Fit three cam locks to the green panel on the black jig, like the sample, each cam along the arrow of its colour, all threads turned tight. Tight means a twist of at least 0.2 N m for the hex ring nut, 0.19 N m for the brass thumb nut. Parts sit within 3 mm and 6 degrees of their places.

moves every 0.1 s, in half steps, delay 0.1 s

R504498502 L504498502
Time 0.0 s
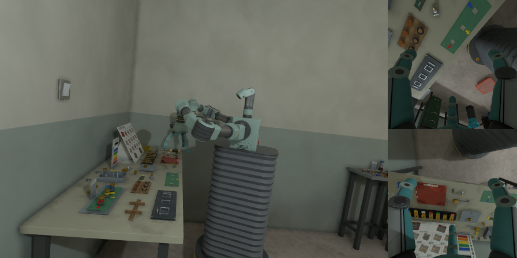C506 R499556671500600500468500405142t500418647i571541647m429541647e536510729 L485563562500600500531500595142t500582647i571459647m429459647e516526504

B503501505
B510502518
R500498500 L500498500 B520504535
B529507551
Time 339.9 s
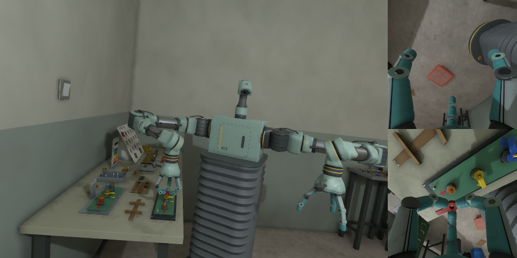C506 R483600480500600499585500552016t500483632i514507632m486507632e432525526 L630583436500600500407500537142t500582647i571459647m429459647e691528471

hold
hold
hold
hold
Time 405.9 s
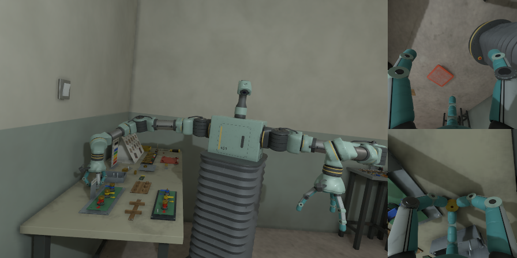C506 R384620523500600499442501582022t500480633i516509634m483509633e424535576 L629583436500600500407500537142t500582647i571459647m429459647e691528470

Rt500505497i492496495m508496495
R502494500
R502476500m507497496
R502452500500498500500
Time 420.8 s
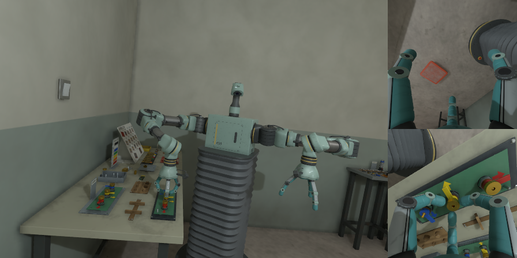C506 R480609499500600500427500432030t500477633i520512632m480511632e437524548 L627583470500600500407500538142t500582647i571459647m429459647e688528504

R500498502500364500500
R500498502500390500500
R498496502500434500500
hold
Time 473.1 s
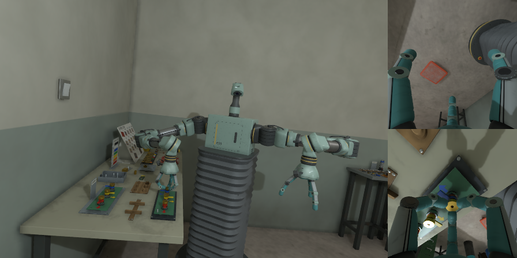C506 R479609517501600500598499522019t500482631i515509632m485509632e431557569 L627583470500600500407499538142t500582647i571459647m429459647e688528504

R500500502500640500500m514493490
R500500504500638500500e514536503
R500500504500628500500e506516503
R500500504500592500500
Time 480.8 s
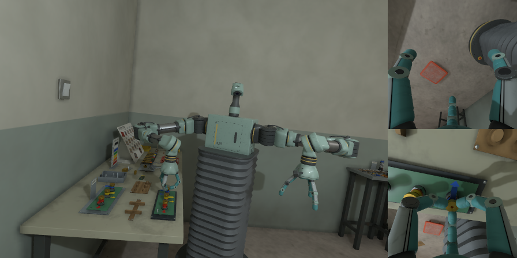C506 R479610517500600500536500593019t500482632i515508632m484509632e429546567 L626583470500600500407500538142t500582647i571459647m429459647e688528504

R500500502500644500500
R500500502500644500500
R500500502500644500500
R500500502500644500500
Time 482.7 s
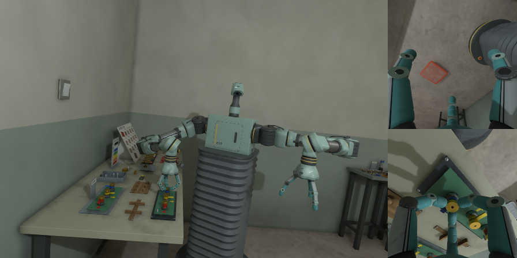C506 R479610517501600500534500406024t500480632i517510632m482510632e435567570 L626583470500600500407499538142t500582647i571459647m429459647e688528504

Rt500499500
R500498502500494500500t500499500i502501500
R500496502500456500500e490476495
R498496502500408500500t500499501
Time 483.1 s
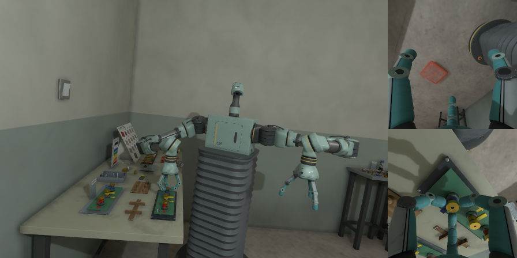C506 R479610517501600500536500407029t500477632i519511632m480511632e435567570 L627583470500600500407499538142t500582647i571459647m429459647e688528504

R498496502500372500500i501500501
R500498502500358500500
R500498502500356500500
R500498502500356498500
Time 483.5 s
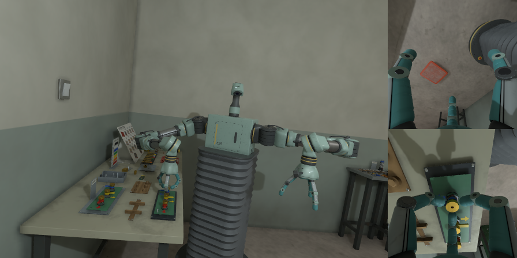C506 R479610517500600500590500457030t500476633i521512633m480511632e432560569 L627583470500600500407500538142t500582647i571459647m429459647e688528504

R498496502500358498500
R500496502500358498500
R500496502500356500500
R500498504500356500500
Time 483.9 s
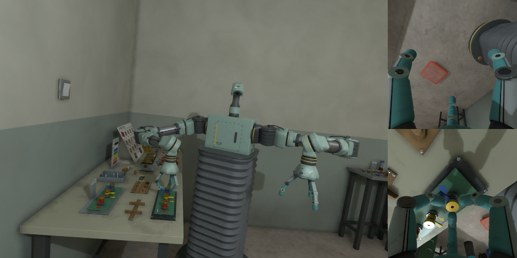C506 R479610517500600501591500542031t500476633i521511633m480511632e430551568 L627583470500600500407500538142t500582647i571459647m429459647e688528504

R500498504500356500500
R500498504500356498500
R500498502500356498500
R498498502500356498500
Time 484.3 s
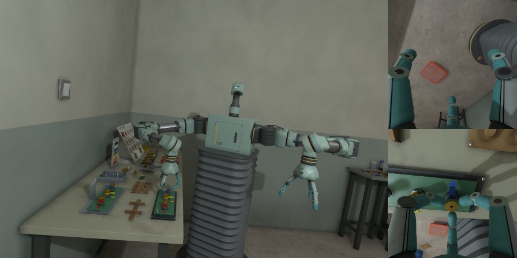C506 R479610517500600501514499599031t500476633i521511633m480511632e429542566 L627583470500600500407500538142t500582647i571459647m429459647e688528504

R498498502498356500500
R498498502498356500500
R500498502500358500500
R500496502500360500500
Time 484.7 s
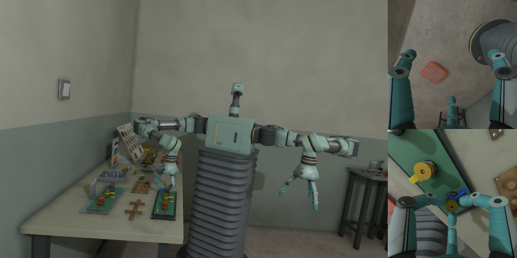C506 R479610517499600500441500581031t500476633i521511633m480511632e429537565 L627583470500600500407500538142t500582647i571459647m429459647e688528504

R500496502500360500500
R500498502500358498500
R500498504500356498500
R498498504500356500500
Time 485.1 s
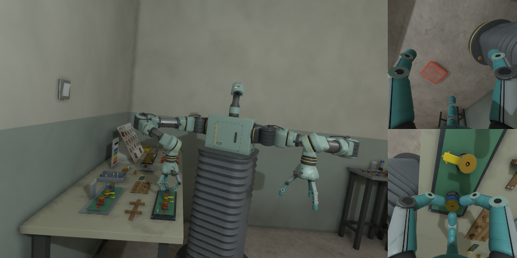C506 R479610517500600500400500507031t500476633i521511633m480511632e429530563 L627583470500600500407500538142t500582647i571459647m429459647e688528504

R498498504500356500500
R500498502500356500500
R500498502500356500500
R500498502500356500500
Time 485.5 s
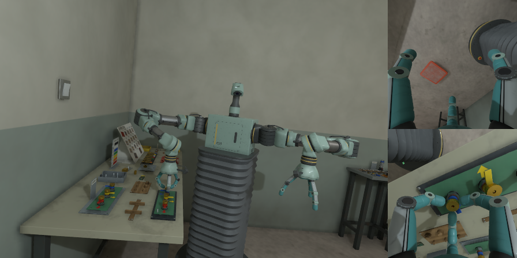C506 R479610517500600500432500427031t500476633i521511633m480511632e430524561 L627583470500600500407500538142t500582647i571459647m429459647e688528504

R500498502500356500500
R500498502500360500500
R498496502500396500500
R500498502500444500500
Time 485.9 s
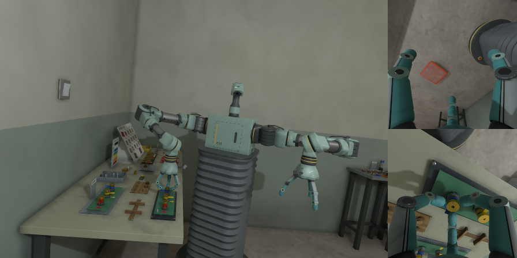C506 R479610517500600500511500401031t500476633i521511633m480511632e432518558 L627583470500600500407500538142t500582647i571459647m429459647e688528504

R500498502
hold
hold
Rt500505500i495498500m504498500
hold
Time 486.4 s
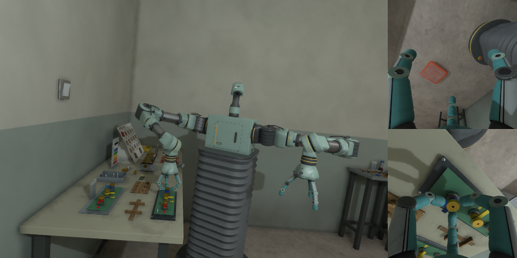C506 R479610517500600500526500403030t500477633i521511633m480511632e432516558 L627583470500600500407500538142t500582647i571459647m429459647e688528504

R500496502t500505500i495498500
Rt500504500i499500499m504498500
Ri500500499m500500501
Rt500501498i494497496m504498497
Rt500505495i489493493m509495493
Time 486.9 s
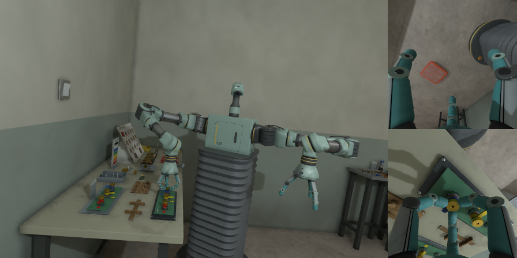C506 R479609517500600500526500403021t500482633i517510633m484510633e432516558 L627583470500600500407500538142t500582647i571459647m429459647e688528504

Rt500506495i488493493m511494492
Rm510494494
Rm509495494
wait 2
R500498504500518500500
R500498504500564500500
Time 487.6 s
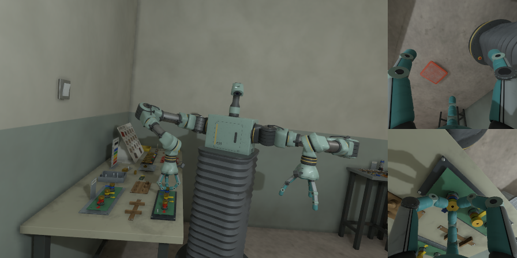C506 R479610517500600500526500403019t500483632i516509632m485509632e432516558 L627583470500600500407499538142t500582647i571459647m429459647e688528504

R500498504500608500500
R500498504500636500500
R500498504500644500500t500506496m510494493
R500498502500646500500t500507495i488493492m511494492
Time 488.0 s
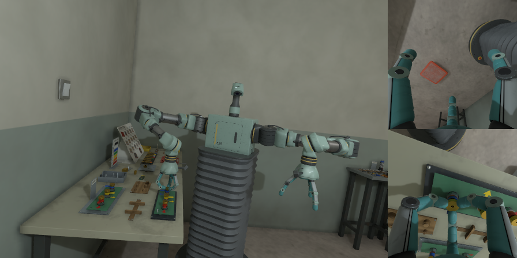C506 R479610517500600500474500403019t500483632i516509632m485509632e431520559 L627583470500600500407499538142t500582647i571459647m429459647e688528504

R500498502498646500500t500508495i486492491m513493491
R500498502498644500500t500509494i486492490m513492490
R500498504498644500500
R500498504500646500500m514493490
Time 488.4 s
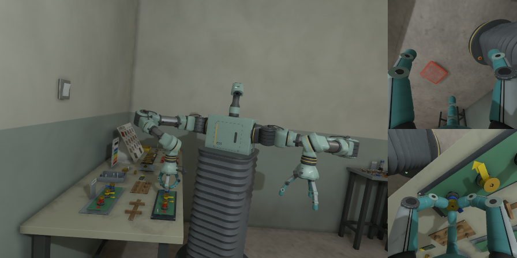C506 R479610517500600500408500460019t500483632i515509632m485508632e430527562 L627583470500600500407499538142t500582647i571459647m429459647e688528504

R500498504500646500500
R500498504500646500500
R498498504500644500500
R500500504500644500500
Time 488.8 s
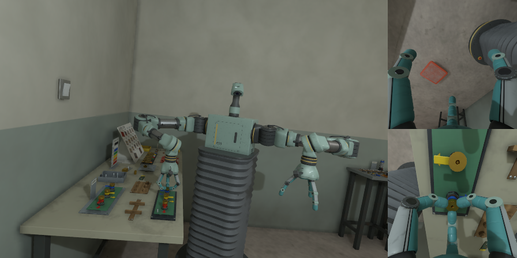C506 R479610517500600500417500556019t500483632i515509632m485508632e429535564 L627583470500600500407499538142t500582647i571459647m429459647e688528504

R500500504500644500500
R500500504500646502500
R500500504500646500500
R500500504500646500500
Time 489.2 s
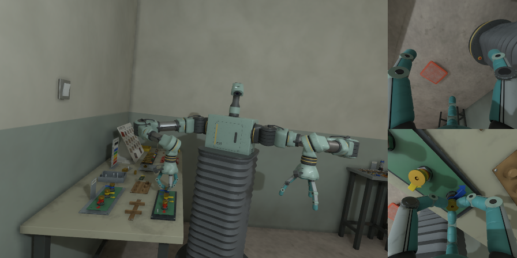C506 R479610517500600500479500598019t500482632i515509632m485508631e429541566 L627583470500600500407499538142t500582647i571459647m429459647e688528504

R500500504500644500500
R500500504500644500500
R500500502500644500500
R500500504500646500500
